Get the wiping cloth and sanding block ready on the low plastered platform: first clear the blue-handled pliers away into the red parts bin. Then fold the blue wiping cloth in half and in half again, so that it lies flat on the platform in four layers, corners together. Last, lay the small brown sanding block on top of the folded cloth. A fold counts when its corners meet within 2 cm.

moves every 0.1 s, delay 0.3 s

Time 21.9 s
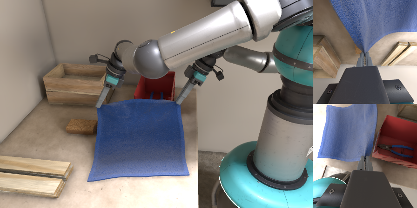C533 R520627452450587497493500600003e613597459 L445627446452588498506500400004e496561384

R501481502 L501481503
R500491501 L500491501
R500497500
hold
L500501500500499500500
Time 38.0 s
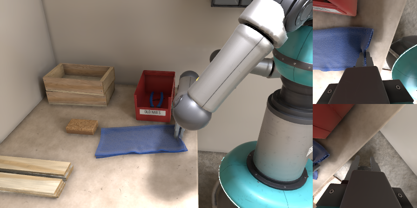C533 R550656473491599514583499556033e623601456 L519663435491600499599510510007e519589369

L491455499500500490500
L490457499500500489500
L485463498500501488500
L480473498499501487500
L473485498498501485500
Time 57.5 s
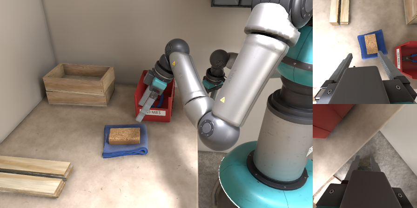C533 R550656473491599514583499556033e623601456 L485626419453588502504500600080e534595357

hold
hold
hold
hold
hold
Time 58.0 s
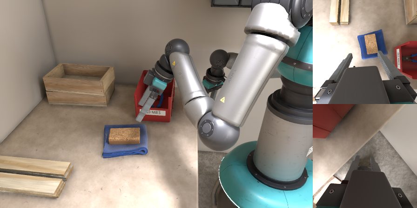C533 R550656473491599514583499556033e623601456 L485626419453588502504500600080e534595358

done
